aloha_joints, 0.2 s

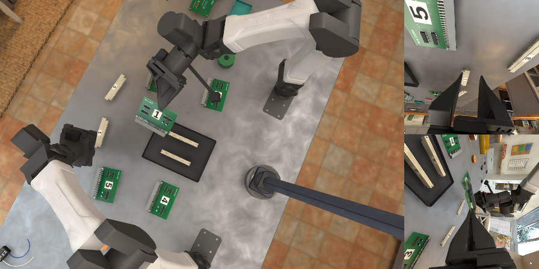R joints 20 -4 131 -2 42 53, 339 -41 152, 27 88 -39, -4 41 91, 1. L joints 14 33 80 52 69 -61, 496 165 44, 15 -41 -90, 97 23 6, 37. Camera 164 73 866, 7 -14 -99, -88 -47 0
[0.245, 0.571, 1.398, 0.907, 1.206, -1.063, 0.49, 0.345, -0.072, 2.292, -0.034, 0.740, 0.927, 0.01]

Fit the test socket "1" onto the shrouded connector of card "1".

[0.245, 0.574, 1.396, 0.908, 1.206, -1.069, 0.49, 0.345, -0.072, 2.292, -0.034, 0.740, 0.927, 0.00]
